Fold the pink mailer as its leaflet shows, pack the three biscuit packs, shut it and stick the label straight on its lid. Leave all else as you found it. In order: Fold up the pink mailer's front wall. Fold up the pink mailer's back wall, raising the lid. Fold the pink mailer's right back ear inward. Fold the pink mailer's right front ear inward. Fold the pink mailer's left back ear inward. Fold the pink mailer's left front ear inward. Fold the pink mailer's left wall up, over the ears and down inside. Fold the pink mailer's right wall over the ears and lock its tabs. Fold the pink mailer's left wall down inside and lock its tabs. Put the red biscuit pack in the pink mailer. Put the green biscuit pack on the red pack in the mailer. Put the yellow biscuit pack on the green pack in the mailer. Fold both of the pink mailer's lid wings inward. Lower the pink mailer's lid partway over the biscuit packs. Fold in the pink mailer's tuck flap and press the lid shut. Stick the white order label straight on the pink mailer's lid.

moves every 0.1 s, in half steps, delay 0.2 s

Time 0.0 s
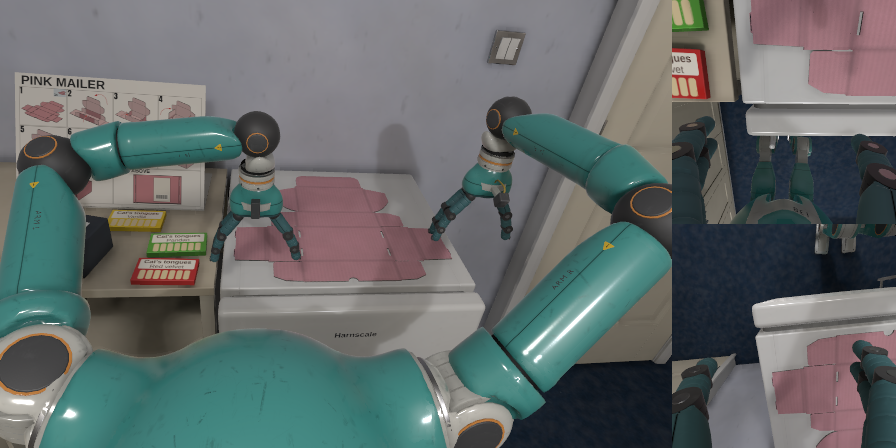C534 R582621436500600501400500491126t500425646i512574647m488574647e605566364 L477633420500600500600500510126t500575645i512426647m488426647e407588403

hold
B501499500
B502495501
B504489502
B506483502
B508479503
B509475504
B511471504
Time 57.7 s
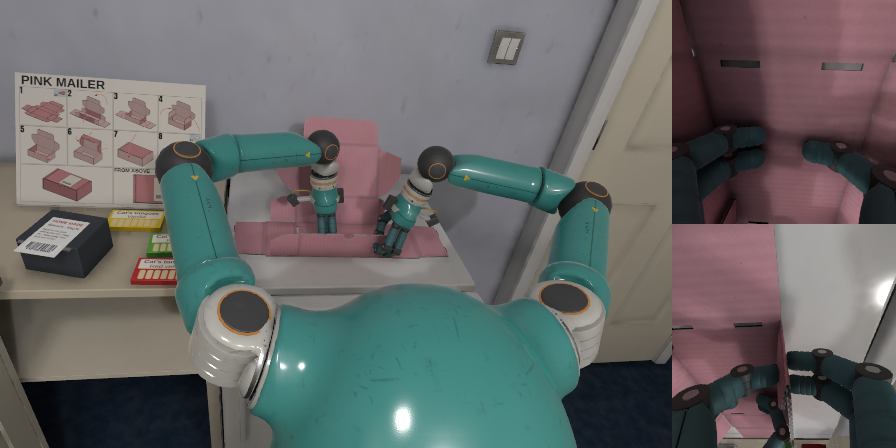C534 R542651457465594501509505401003t500488627i512509629m488509629e635604441 L512658469513599497492504600030t500524628i512477629m488476631e448595424

R511498505511498502500t500496500i500503500m500503500
R517494503510500500500t500496500i500504499m500504499
R521488502510500500500t500488502i500513500m500512500
R521472502507500500500t500486503i500514500m500514501
R521458502504500499500t500487503i500512501m500512501
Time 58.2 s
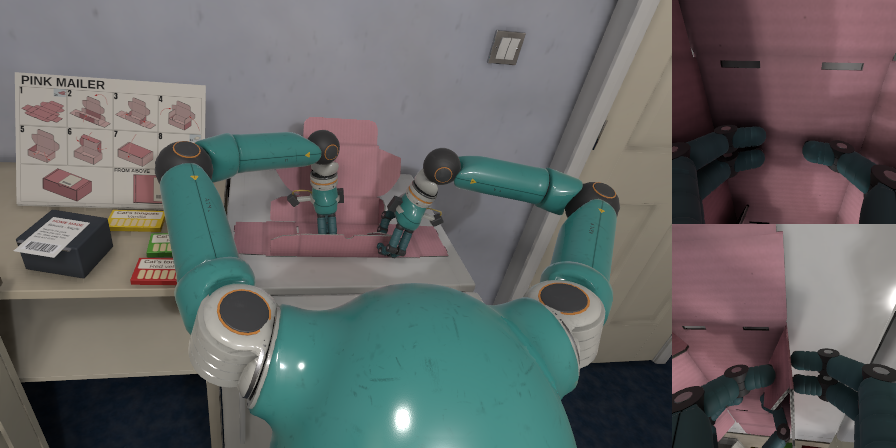C534 R544650458465593509510513401014t500483627i512514629m488515629e637603439 L512658469513599497492504600031t500524628i512477629m488476631e448595424

R521444502t500496501i500504501m500504501
R516438508499500498500t500494503i500499501m500499501 L499506498
R492450537488502486500t500502501i500493499m500493499 L499472498
R465466569478502472500t500509498i500489496m500489496e392472552 L499434498
R443486572475500468500t500502497i500500501m500500501 L497406500t500501500
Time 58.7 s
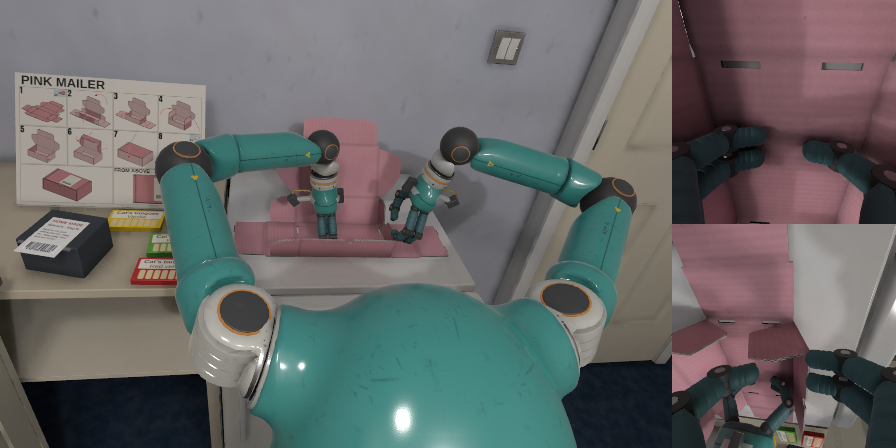C534 R549636460466593511510515402040t500469631i512525630m488526630e641598436 L512658469513599497492504600031t500525629i512477629m488476631e448595424

R431502556480500472500t500502499i500504502m500504502 L494398499
R433530533486502480500 L480408497
R439562514 L455432495498498501500e477468474
R458586503i500501500m500501500 L428458495e458480468
R479594498 L407478492500498500500
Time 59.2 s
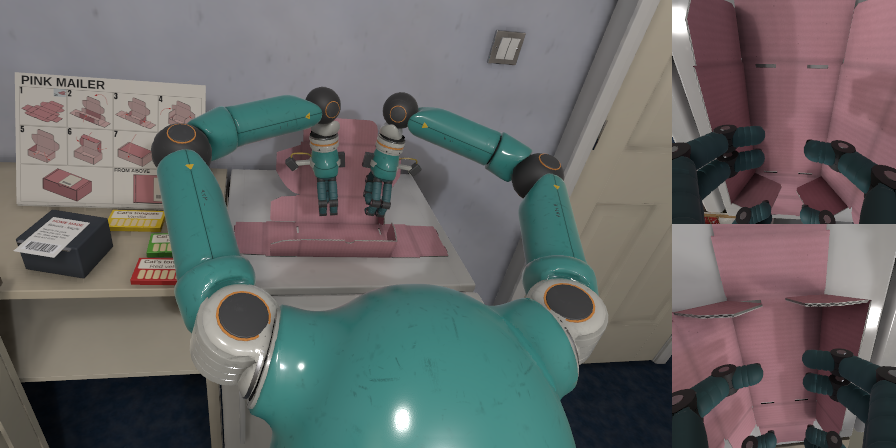C534 R534637473488599493510494401033t500474630i512524631m488524631e610594447 L509634468513599496492505600033t500526629i512476630m488476631e448586421

R492586499 L394490489500498500500
R497568500 L390492489500498500500
R500542500 L396498498499496498500
R502518499 L406506512501494494500
Rt500500501 L426522537504486485500
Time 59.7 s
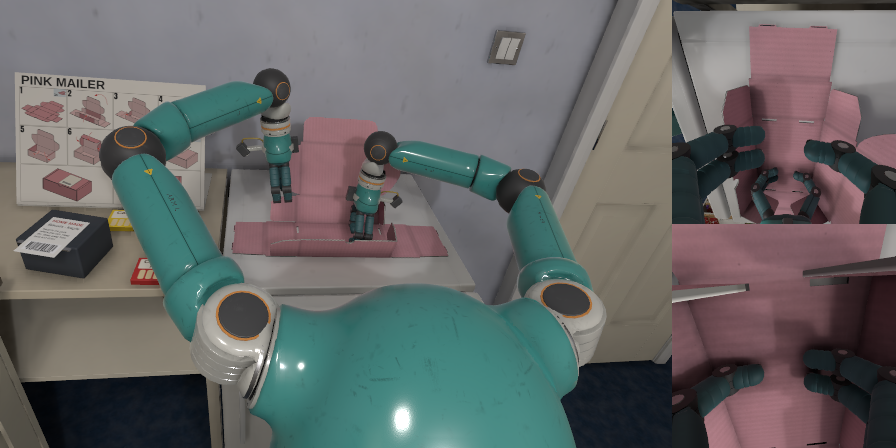C534 R530658473488599494510495401033t500475629i512524630m488525631e606604450 L482629466514599497490505599033t500526629i512476630m488476631e433585410

L447536564508476470500
R502516499 L463546582513470459500e478538493
Rt500500502i500500502 L470552592513468456500e487544502
R502516499 L478556594513468456500
Ri500501503 L485560594515468455500
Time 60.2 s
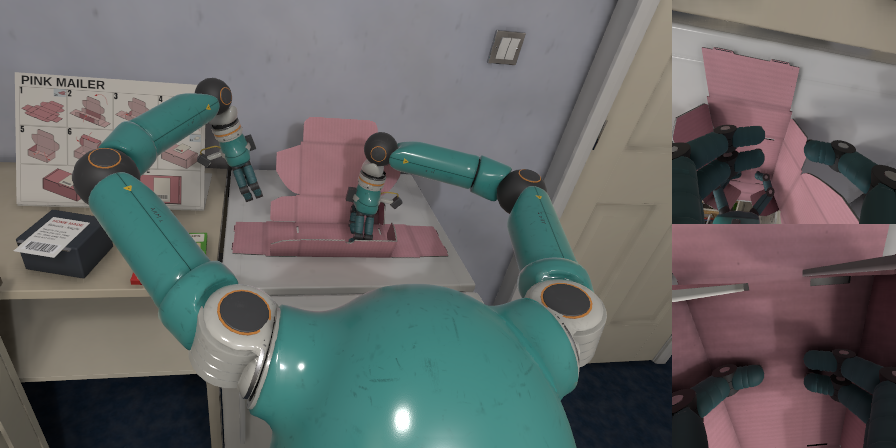C534 R530658473488599495510496401033t500474628i512524629m488525631e607605450 L467637480537593508472503596033t500526629i512476630m488476631e424593405

Rt500500503 L497562590513474466500
L515566585506486484500
L524552562
Ri500501503 L515526528502500499500
hold
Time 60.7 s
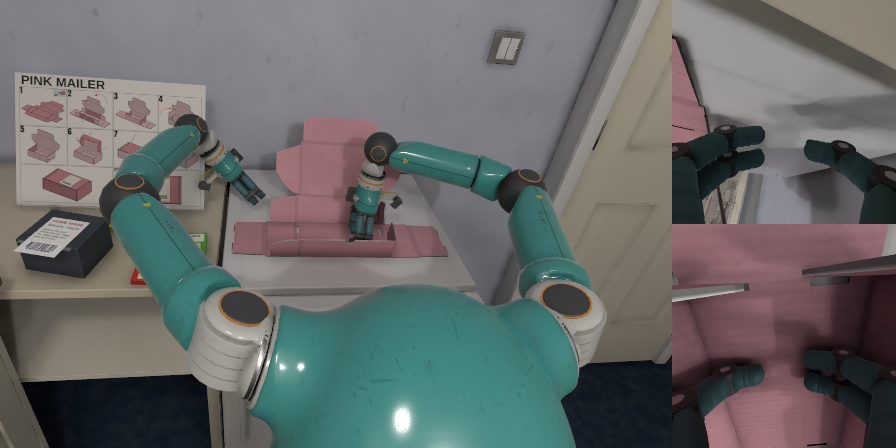C534 R530658473488599495510496401033t500475629i512524630m488525631e607605450 L466653503557578525454506589033t500526629i512476630m488476631e428608413

Rt500499503
hold
Ri500501503
hold
L500500503
hold
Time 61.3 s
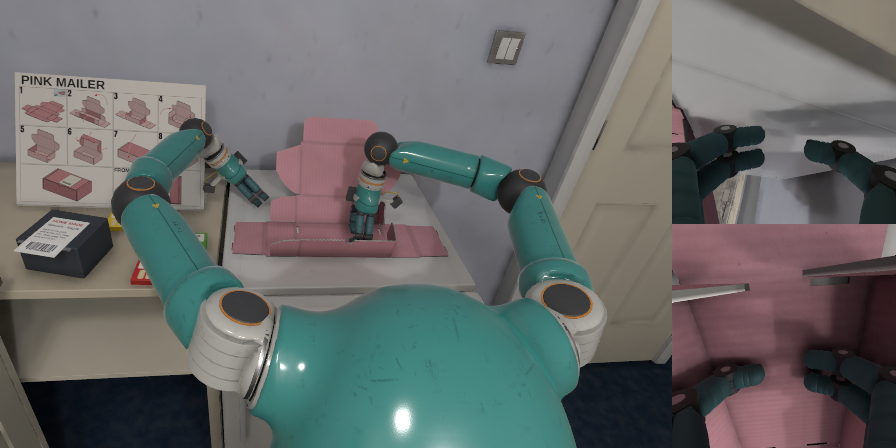C534 R530657473488599495510496401033t500475629i512524630m488525631e607605450 L467654505558578526454505589033t500526629i512476630m488476631e431610416

hold
hold
Ri500502503 L526504506504504485500t500505500i500495500m500495500
L549504504508508470500t500508502i500491502m500491502
L550500484502512464500
L538492461492512464500m500495501
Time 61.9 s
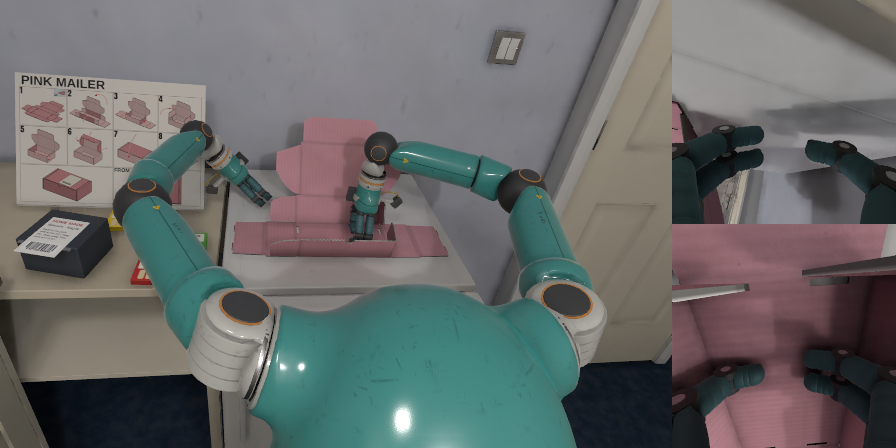C534 R530657473488599495510496401033t500475630i512524631m488525631e607605450 L471655506564573526456506590037t500528629i512474630m488474631e431611416

L531488444483514468500
L530490438476514473500
Rt500498503 L537488445470516475500m500498500
L547490455465516478500
Rt500498502 L558494479460512482500
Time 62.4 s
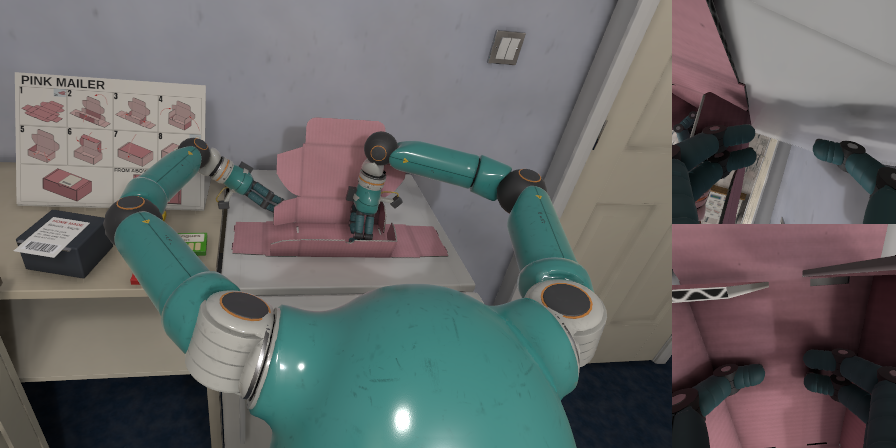C534 R530657473488599495510496401033t500475630i512524631m488525631e607605450 L482652493584553510471529591049t500534631i512467632m488468632e428618413

L563498500461506486500m500498500
L545500508475502493500
L521500505m500497502
Ri500503503 Lm500498501
hold
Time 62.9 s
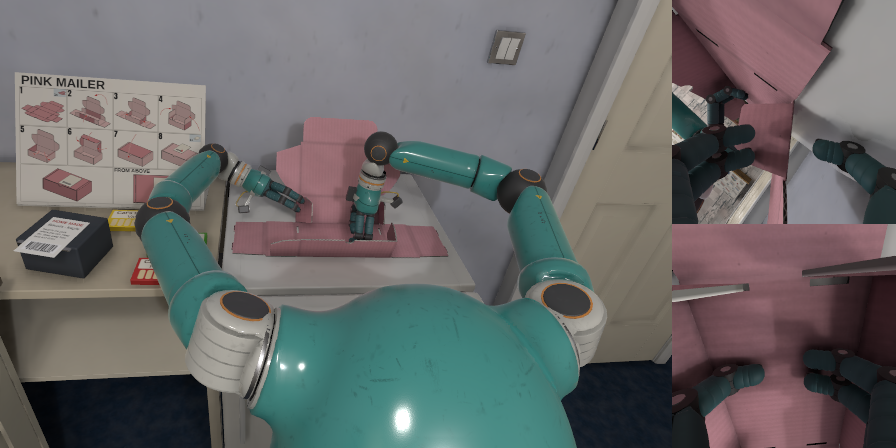C534 R530657473488599494510496401033t500475629i512524631m488525631e607605450 L494650489591541490483556581050t500534631i512467632m488467632e437622420

hold
hold
L500504503m500501500
L498504504
Ri500504503
hold
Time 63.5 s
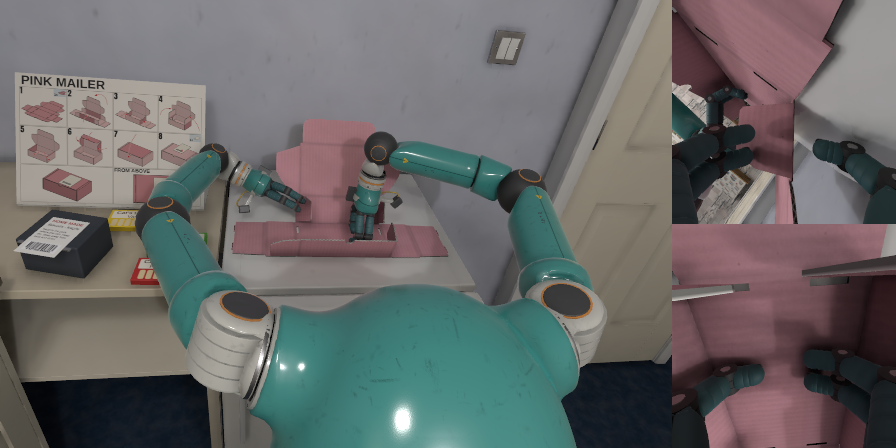C534 R530657473488599495510496401033t500474629i512524630m488525631e607605450 L494650489590542490483556581050t500534631i512467632m488465632e437622421

Lm500502500
hold
L506500501506498501500t500496498i500504498m500506498
L514498500514496502500
L518498497520496503500i500504499
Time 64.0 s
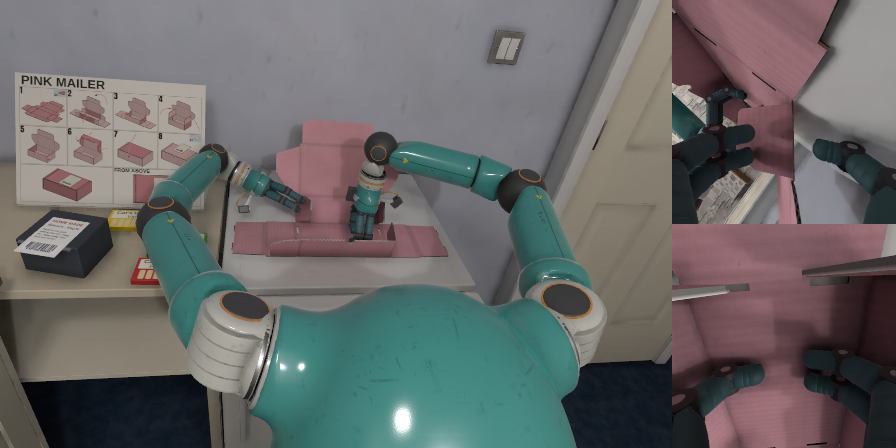C534 R530657473488599495510496401033t500475629i512524630m488525631e607605450 L494650489590542491483556581049t500534631i512467632m488467632e437622421

Rt500497503i500504503 L518496497523498506500t500498500i500505500m500501500
L514496495526496506500t500492500i500505500m500499500
L509496496526494506500t500494500i500505500e464484469
L505500497525490507500i500505500
L504500495522488507500t500503500i500505500
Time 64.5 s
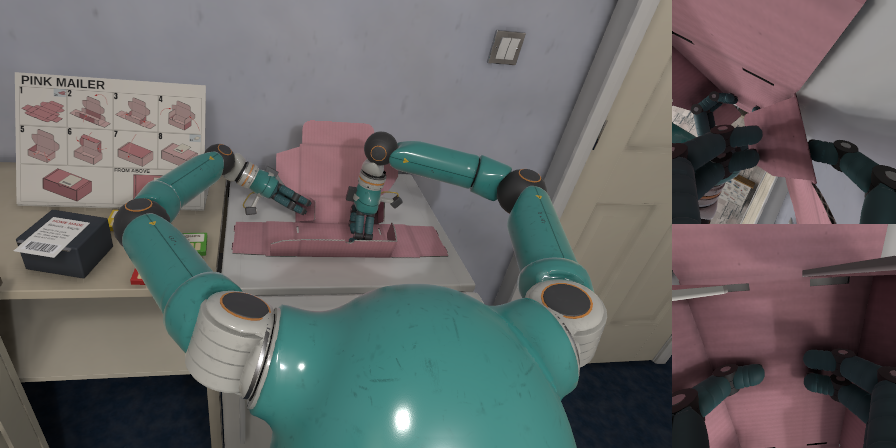C534 R530657473488599495510496401033t500475629i512524630m488525631e607605450 L499649488588546503477537590036t500526630i512475631m488471630e430620415

L501500494521488505500i500505500
Ri500505503 L499500496521488505500t500500499i500501499m500502500
L499502496519490506500t500492497i500503499m500506499
L500502497516490506500t500490496i500503498m500506498
L500502497513492505500t500491496i500505498m500506498
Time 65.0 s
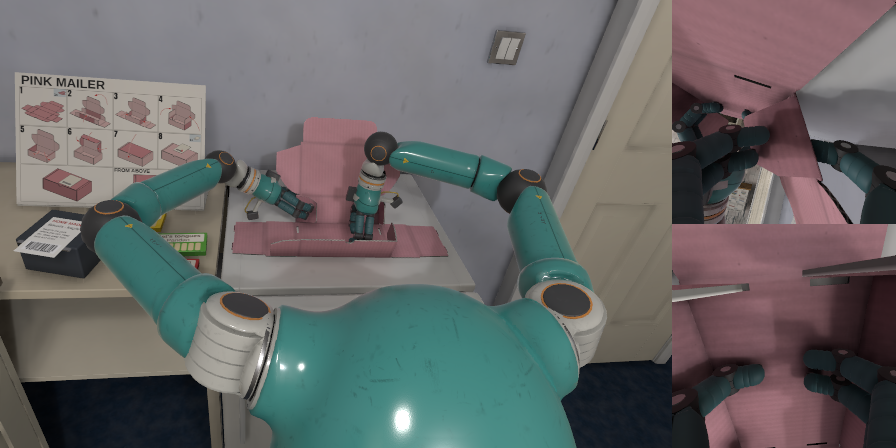C534 R530657473488599495510496401033t500475629i512524630m488525631e607605450 L499649487584549522466516593035t500528630i512479630m488471630e421617407

L500502497513496505500t500493497i500506498m500505498
L499504498511500505500m500505499
L500504500t500496499i500504499
Lt500494499i500506499m500505500
L501502502t500494499i500506499m500505500
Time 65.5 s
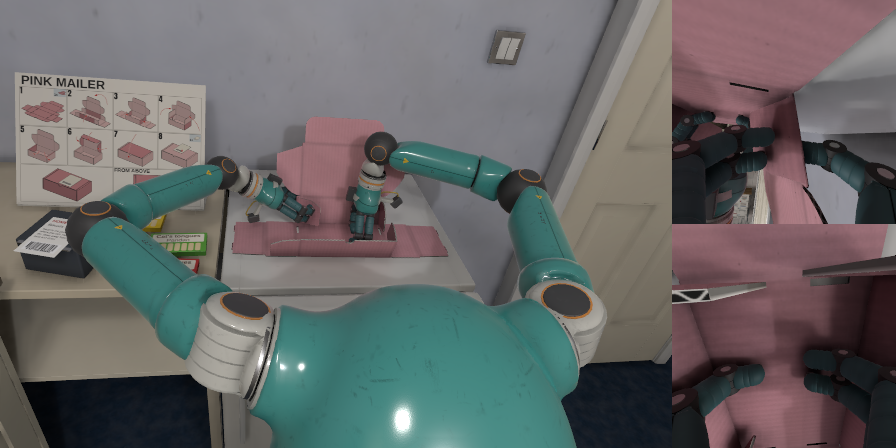C534 R530657473488599495510496401033t500475629i512524630m488525631e607605450 L499649486581550531462504593019t500518627i512484628m488479628e418616403

Lt500494499i500506499m500505500
Li500505499
Lt500495499i500505499m500503500
Lt500494498i500505499m500503499
Rt500496502 Lt500493497i500505498m500503499
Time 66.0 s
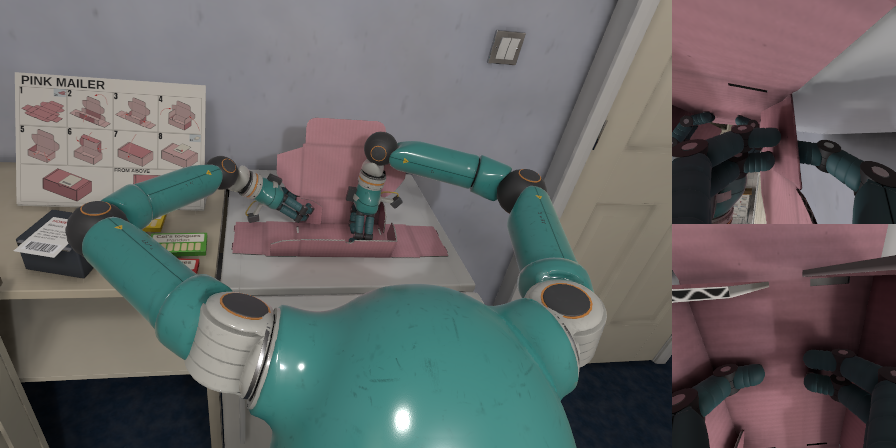C534 R530657473488599495510496401033t500475629i512524630m488525631e607605450 L499649486581550531462504593009t500514627i512489628m488485628e418616403

Ri500505504 Lt500493496i500506497m500503498
Lm500502499
L502502499497500500500t500497498i500503499m500501500
Ri500506504 L499500496496500498500t500501500i500501500m500499501
Rt500497502 L497500495493502497500t500502500i500498500m500497501
L492498496490502497500t500503500i500496500m500495501
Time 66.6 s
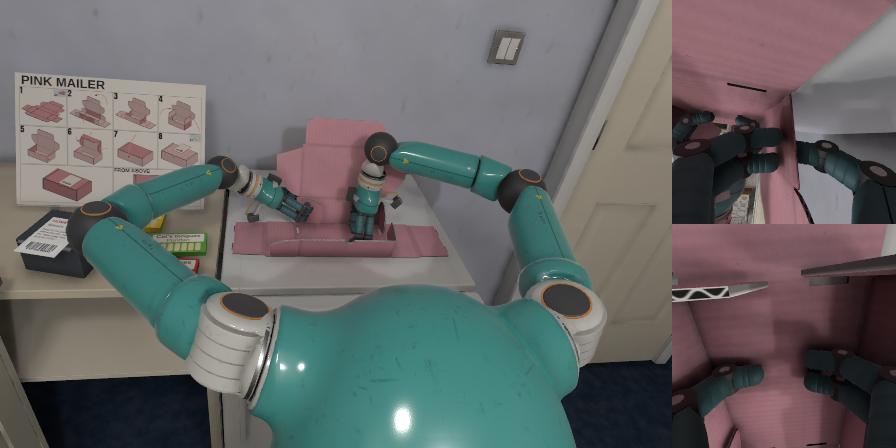C534 R530657473488599495510496401033t500474629i512524630m488525631e607605450 L499649486581550531462505592005t500512627i512491628m488489626e418616403

Ri500507504 L487498499489500495500t500502499i500495500m500495500
L478498501489498495500t500507500i500489501m500490501
L470498499490500497500t500513500i500486501m500484502
L463496499493500497500t500513501i500488502m500483503
Ri500507505 L455496495496500498500t500508501i500492501m500490502
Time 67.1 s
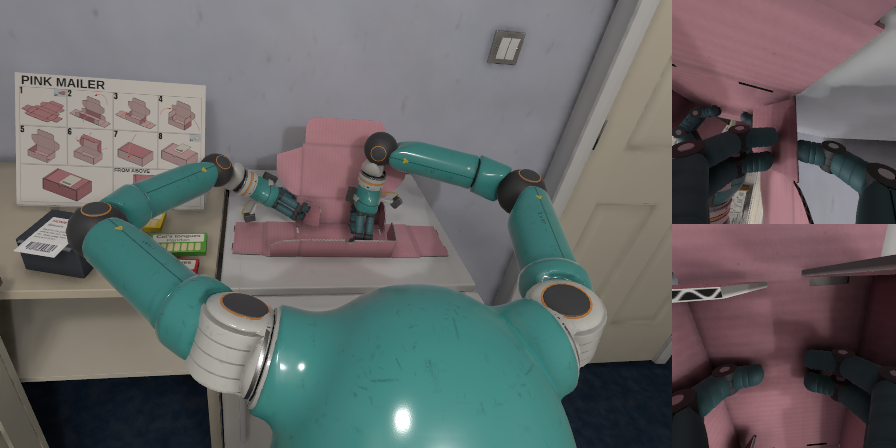C534 R530658473488599494510496401033t500474629i512524630m488525631e607605450 L497648485583550526463513592018t500519628i512485629m488482628e418616403

Rt500498503 L440496491t500502501m500498501
L442496470502512510500t500499501m500504500
L457492439512532531500
L474488418517546545500
Rt500497502 L477488411518550551500
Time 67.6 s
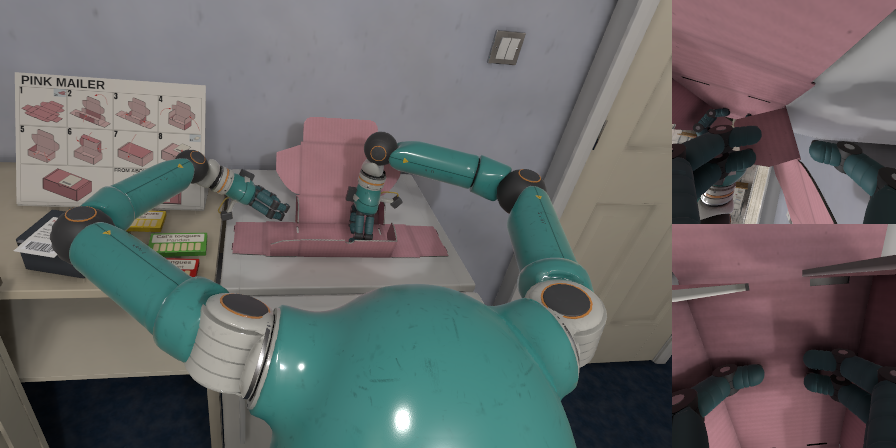C534 R530657473488599494510496401033t500475629i512524630m488525631e607605450 L483647481583551522466515593042t500530629i512473630m488469630e414615398

Ri500507505 L476488410517550552500
L476488407517552552500
L479490407517552552500e493458473
L479490407518552551500e494460470
L479494415517554545500e496472476
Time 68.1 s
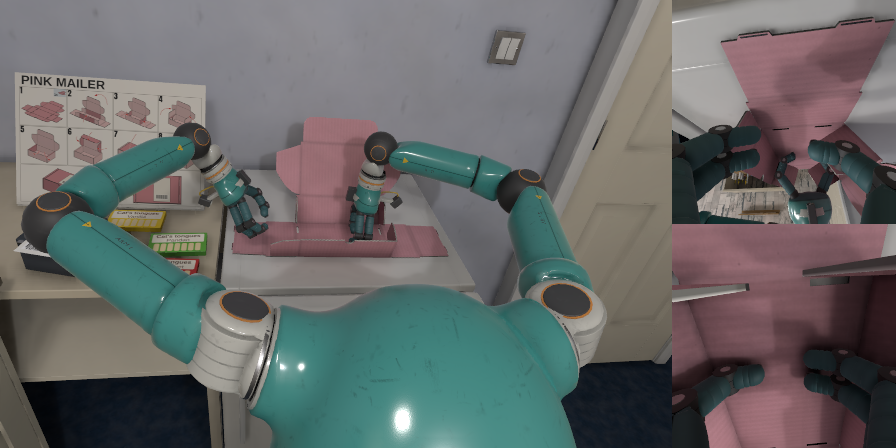C534 R530657473488599494510496401033t500475629i512524630m488525631e606605450 L476644457558582501508493599040t500529629i512473630m488472630e410604390

L481504428511560534500e496486483
Ri500508505 L484514443505566521500
L489524454500570510500
L506534471498566504500
L533546491496556501500
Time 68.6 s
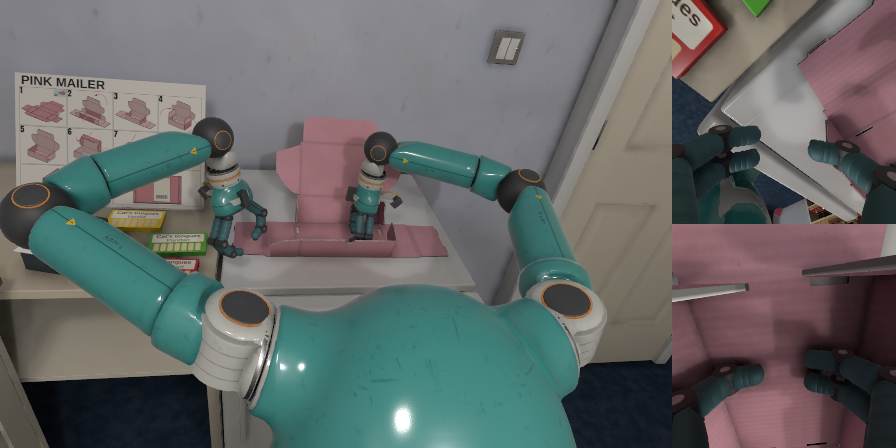C534 R530657473488599494510495401033t500474629i512524630m488525631e606605450 L470645435524597492561492579040t500529629i512473630m488472630e409597384

L540538518497532500500
L527514549498500501500
Ri500508505 L520492559501470502500e524496537
L531486551504444499500e518486522
Ri500509505 L544486538503428498500
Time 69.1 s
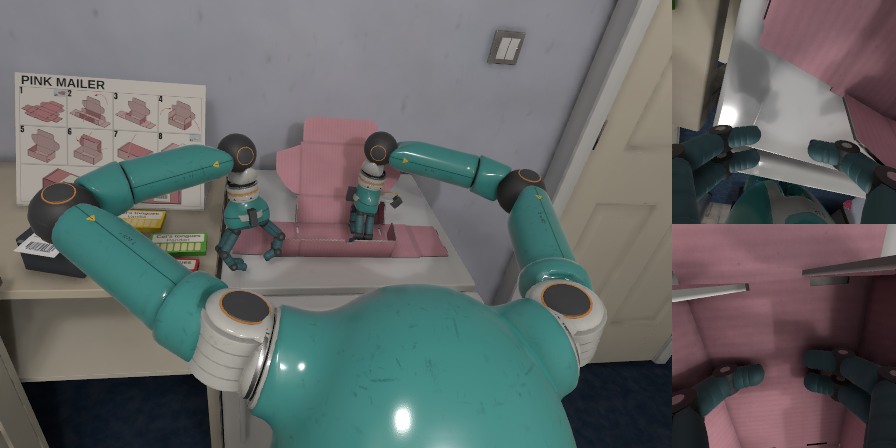C534 R530657473488599494510495401033t500474629i512524630m488525631e606605450 L476652436517597482585494552040t500529629i512473630m488472630e413602394

L551488530501424494500
L552492525501426492500
L551496520505428489500
L546500514510428486500
L540506508517430483500
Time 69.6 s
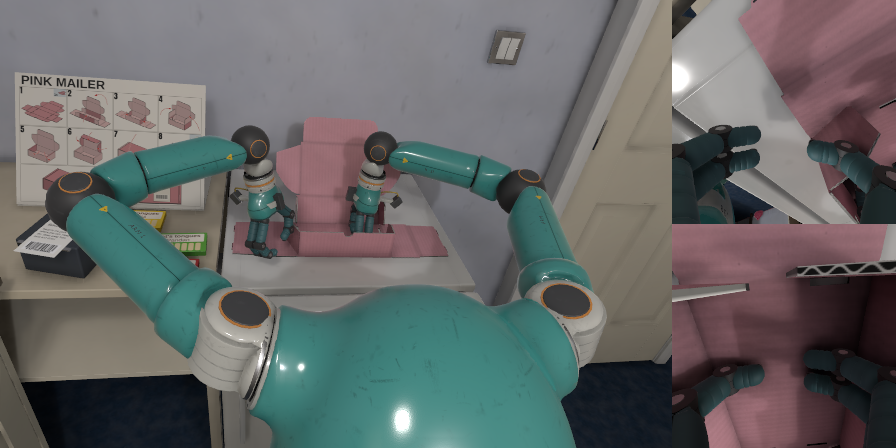C534 R530657473488599494510495401033t500475629i512524630m488525631e606605450 L487649446526597499540491591039t500528629i512473630m488472630e416600398

L528508502517446486500
L513506501509474491500t500501500
hold
hold
Lt500501501
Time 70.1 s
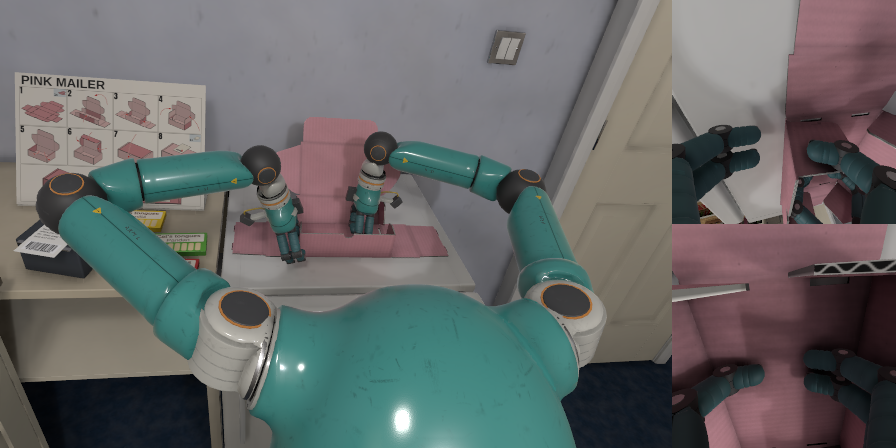C534 R530657473488599494510495401033t500475629i512524630m488525631e606605450 L496650449531592525488478597039t500528629i512473630m488472630e415599395

L505502504497500500500t500496500i500505500m500505500
L513502508
L518502512494500499500i500505500
L520502511493502500500t500498501i500505500m500505500e516496523
L519502509493502500500i500505500
Ri500509505 L517504507493500500500t500498500i500505500m500504500
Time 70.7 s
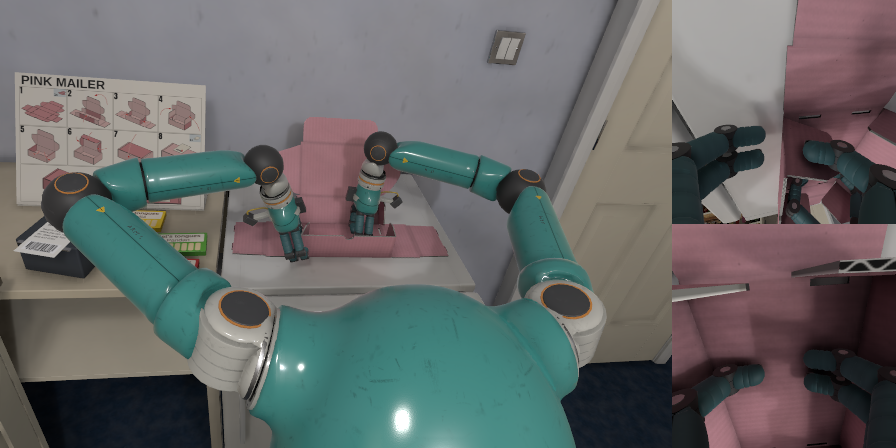C534 R530657473488599494510495401033t500475629i512524630m488525631e606605450 L498650450532592523488480597031t500525629i512477630m488476630e416600398

L516504508492500499500t500503500i500505500m500504500
L516504508492500499500t500501500i500500501m500500501
Ri500510505 L513504505492500499500t500497499i500502499m500502499
L510504503493500500500t500491497i500504498m500504498
L505504504493500500500t500490496i500507496m500507497
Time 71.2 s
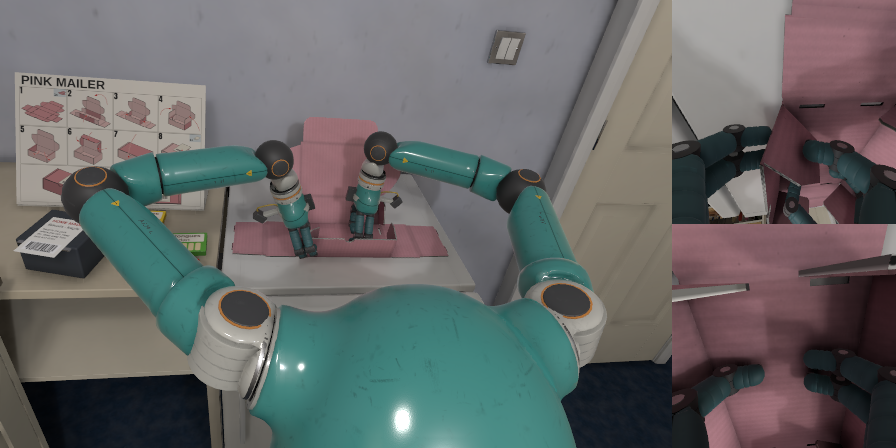C534 R530657473488599494510495401033t500475629i512525630m488525631e606605450 L502650451533593516488487598027t500525629i512482631m488481631e420600403

L502502503492500499500t500494498i500505498m500505498
L500502503493500500500t500497500i500505499m500505499
L500502503496500501500t500499501m500503500
L501502502497500500500t500497500i500505499m500504499
L501502502497500500500t500496499
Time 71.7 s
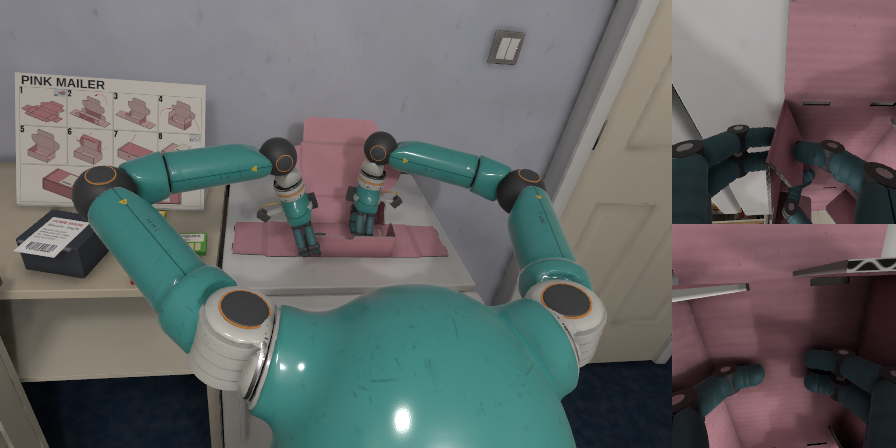C534 R530657473488599494510495401033t500475629i512525630m488525631e606605450 L503651452533594510488494599014t500517627i512486629m488485629e422600406

Lt500496499i500505499m500504499
Rt500496503 Lt500496499m500504500
Lt500496499i500505499m500504500
Ri500510506 Lt500498499i500503499m500502500
Lt500498499i500503499m500502500
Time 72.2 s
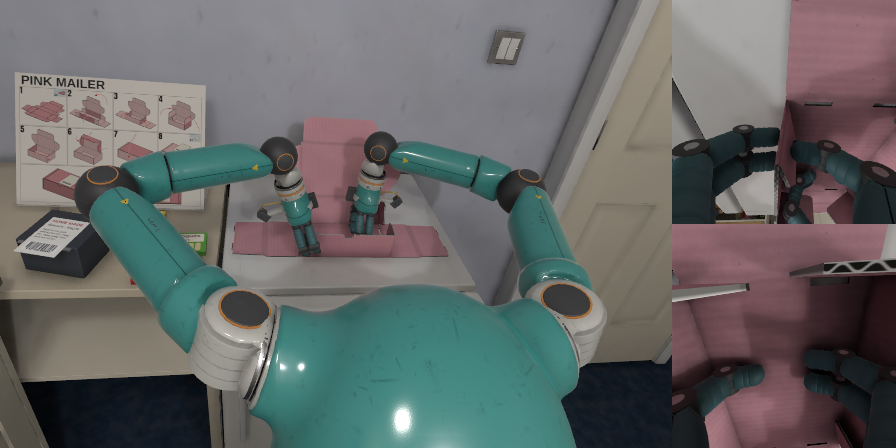C534 R530657473488599494510495401033t500475629i512525630m488525631e606605450 L504651451533594508488496599006t500514627i512490629m488489628e422601406

Lt500497498i500503499m500502499
Rt500496502 Li500504499
L498500501502500499500t500498499i500502499m500501499
L496500501504500499500t500501500i500499500m500499500
L493500500507500503500t500502500i500498500m500498500
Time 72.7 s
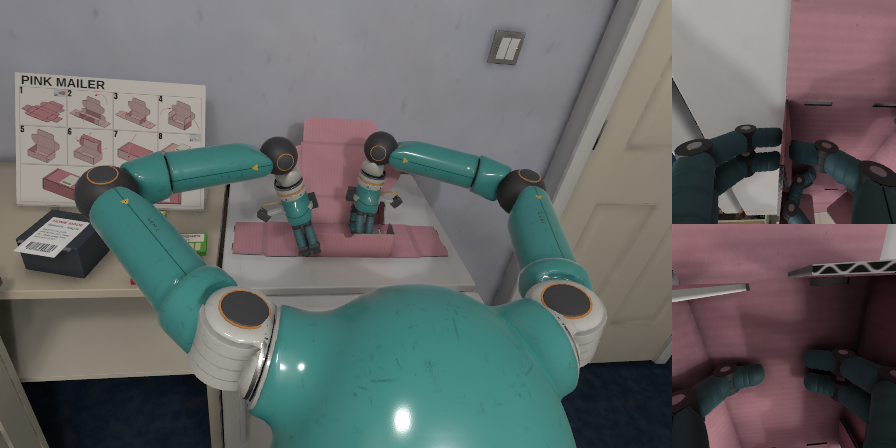C534 R530657473488599494510495401033t500475629i512524630m488525631e606605450 L504651452533594508488495599003t500512627i512492629m488491628e422601406

L492498499510500503500t500503500i500497500m500497500
L487496499510500500500t500504500i500496500m500496500
L482492498510500500500t500508502i500491500m500491501
L479480498508500501500t500518501i500483500m500482501
Ri500511506 L479464498506500501500t500520501i500481500m500479500
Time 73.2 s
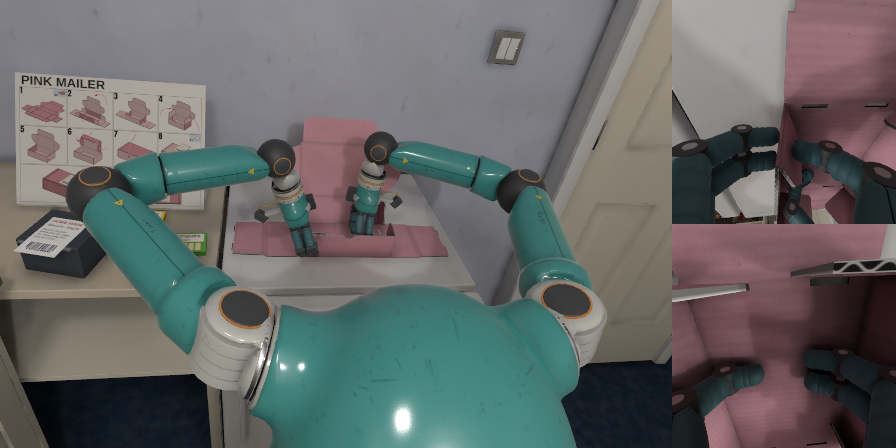C534 R530657473488599494510495401033t500474629i512524630m488525631e606605450 L502650451533593515488488599011t500516628i512488629m488487629e420600403

L480450499503500500500t500513502i500488501m500488501
L480440499t500503502m500496501
L459446504t500498501
L424466510t500497500e473486451
L403490519501504502500t500498499
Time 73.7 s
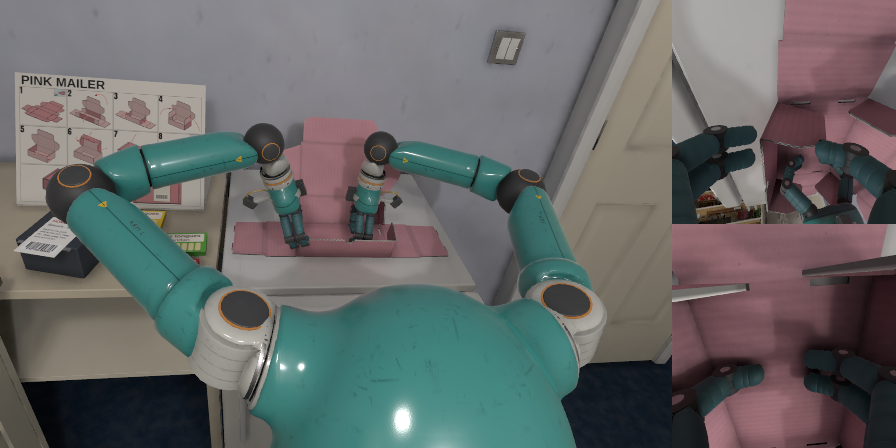C534 R530657473488599494510495401033t500474629i512524630m488525631e606605450 L496640450532593520488483598050t500535630i512469630m488468630e417596398

L404504526502510503500
L417518534505524511500
L429534545509544520500
L439546553511556526500
L446554555511560529500
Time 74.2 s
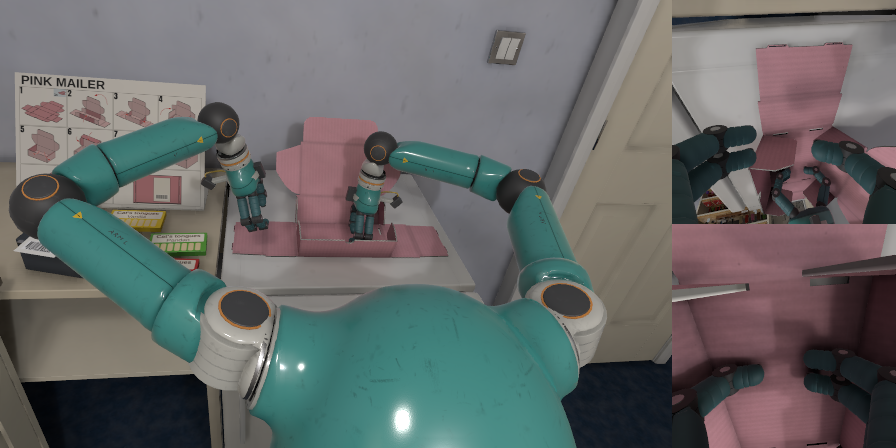C534 R530657473488599494510495401033t500474629i512524630m488525631e606605450 L474637455530593519498481598046t500532630i512469630m488468631e411596388

L454558552513560530500
L461562545514556527500
L470560533509542520500e508516519
Ri500512506 L482552523505520511500e504510509
L491536511
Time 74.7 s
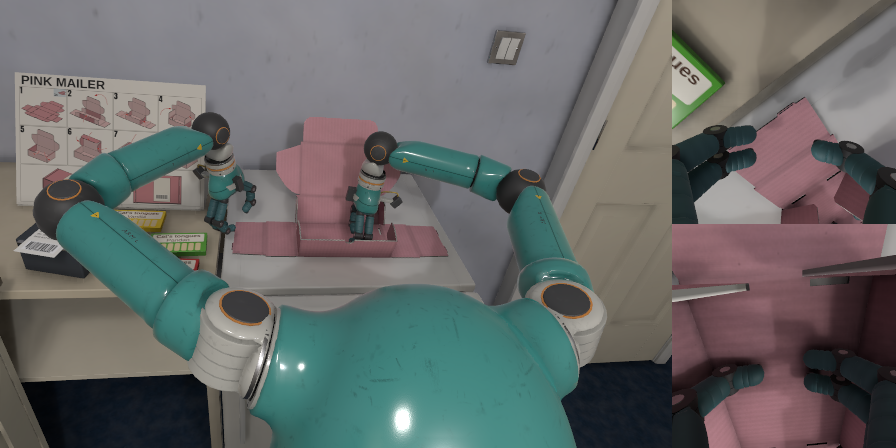C534 R530657473488599494510495401033t500474629i512524630m488525631e606605450 L459651468516597516553478582046t500532630i512469630m488469631e414602395

L498518504
Rt500497502
hold
Li500499502
L502508499m500499502
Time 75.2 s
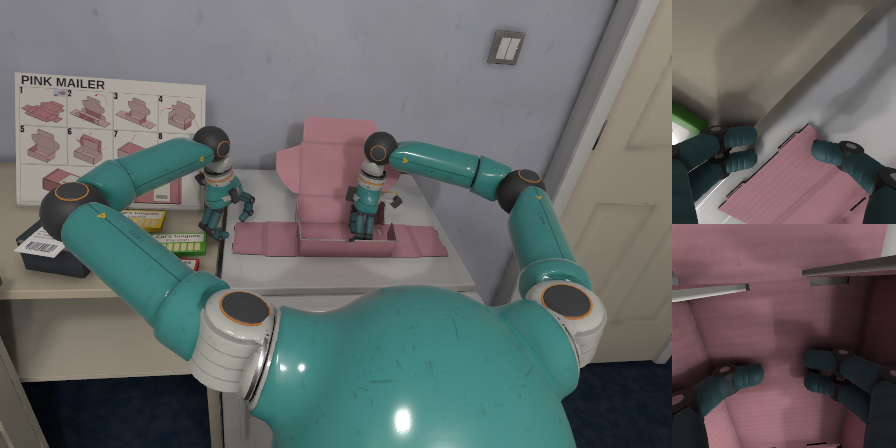C534 R530657473488599494510495401033t500474629i512524630m488525631e606605450 L457658471513598517561479577045t500532630i512470630m488470630e414604396

L505506494
L514506492i500498502m500498502
L524506496
L523506501i500497502m500497502
L514506502499498498500
Rt500498502 L507504500500498500500
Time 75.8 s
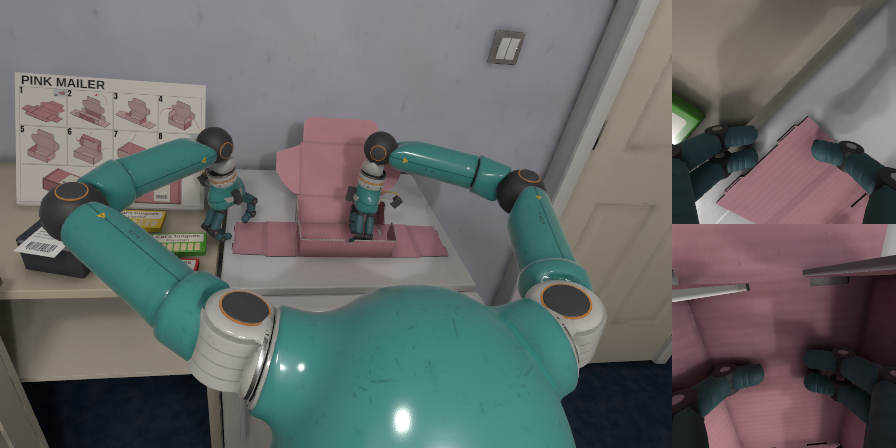C534 R530657473488599494510495401033t500474629i512525630m488525631e606605450 L459658470512598517561479577045t500532630i512470631m488470630e414603397

L507498500499500506500
L507492500498500511500i500499501
L508484501498498514500
Rt500497502 L510480500498498518500i500501499
L514476500498500526500
